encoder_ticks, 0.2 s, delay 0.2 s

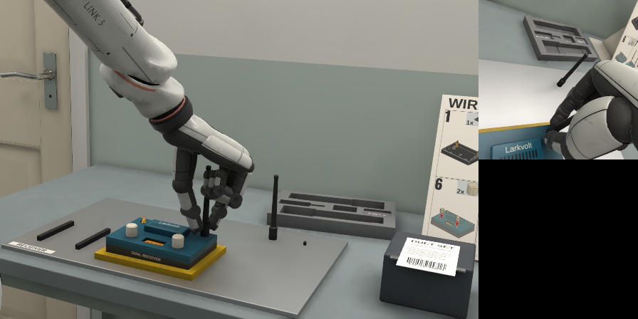R joints 4 -2 125 -48 36 60, 575 -88 69, 4 6 -100, 73 -68 -1, 0, tips 22 52 177, 23 82 177, 9 65 89, -15 61 79, -31 60 72. Torso joints 371. Base. Camera -298 -369 396, 94 25 -24, 26 -96 4
2094,2022,3469,1496,2463,2733,0,22,52,177,23,82,177,9,65,89,-15,61,79,-31,60,72,371,0,0,2048

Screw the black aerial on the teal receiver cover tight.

2001,2123,3352,1334,2823,3057,0,22,70,171,24,68,173,9,65,89,-15,61,79,-30,59,72,372,0,0,2048
